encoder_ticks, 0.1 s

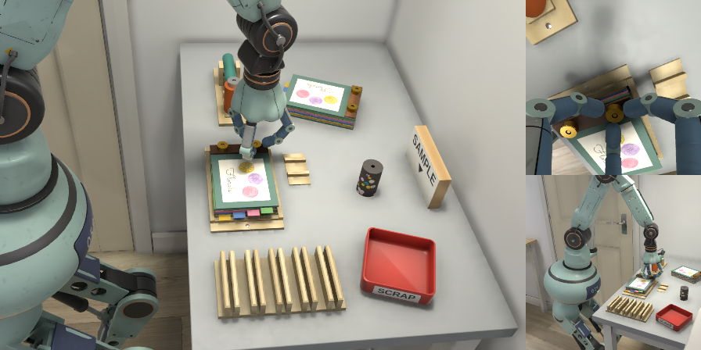R joints -14 16 126 -5 29 73, 343 90 840, -1 0 -100, 57 -82 -1, 24, tips 0 -20 132, 18 11 132, -18 10 132. Torso joints 213. Base. Camera 199 -667 1558, 15 68 -72, 99 -14 7
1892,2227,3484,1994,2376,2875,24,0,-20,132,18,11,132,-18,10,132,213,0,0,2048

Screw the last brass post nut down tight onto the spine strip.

1891,2232,3483,1993,2372,2877,16,0,-16,132,14,8,132,-14,8,132,213,0,0,2048
